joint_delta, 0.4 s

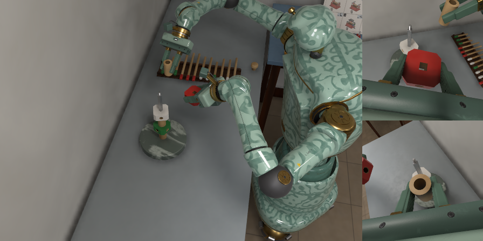R joints 121 38 -89 90 -88 60 -22, 640 -66 334, 40 66 -64, 85 -52 -1, 29. L joints 110 45 -69 120 -126 79 14, 553 71 335, 57 -54 -62, -69 -72 -1, 58. Torso joints 195. Base. Camera 631 922 1232, -2 -63 -77, -100 5 -1

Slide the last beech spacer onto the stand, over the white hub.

R493469517477515496473471 L500500500500500500500490 B500500500
